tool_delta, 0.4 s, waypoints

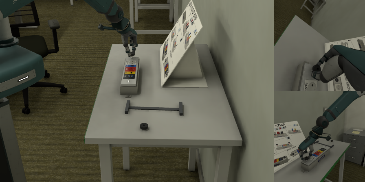R -34 607 1471, 10 99 -8, 50 2 87, 11, tips 15 29 124, 15 64 125, 7 45 63. Base. Camera 1536, -1 48 88, 100 2 0

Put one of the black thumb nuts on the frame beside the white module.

R499501508500500501489t502519494i503482494m500500500 B500500501
